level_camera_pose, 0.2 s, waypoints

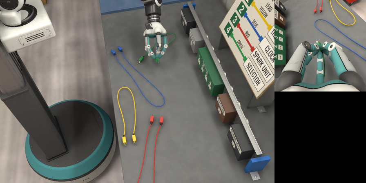R 23 931 901, 3 60 -80, -31 77 56, 11, tips 0 -12 145, 13 -4 147, 10 11 146, -9 11 146, -12 -4 147. Base. Camera 1016, -6 80 60, 100 7 0
R506733475503560420469577556011t500500500i500500500m500500500r500500500l500500500 B500500500

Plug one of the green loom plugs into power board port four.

R509732471510555417457578546000t500505497i488504493m493492494r507492494l511503493
